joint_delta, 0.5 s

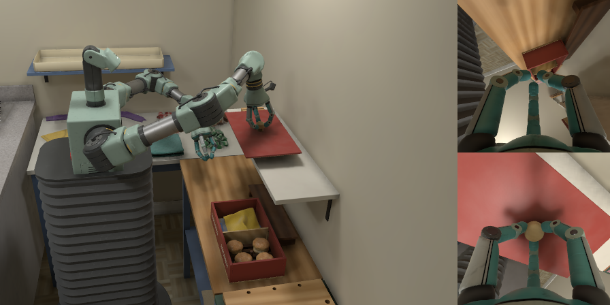R joints 117 14 -94 62 -118 119 -82, 614 -88 439, 21 -1 -98, 0 -100 1, 25, tips 0 -20 145, 18 11 146, -18 10 145. L joints 84 59 -97 117 -88 44 49, 461 133 186, 15 -70 -69, 97 24 -3, 14, tips 0 15 147, 13 -7 147, -13 -8 146. Torso joints 389. Base. Camera 127 -1540 1156, 22 85 -49, 97 -22 4

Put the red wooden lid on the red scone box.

R512559513616503510554485t500526485i467480475m532483477 L500500500501498500502499t500501500i500500500m499499500 B500500500
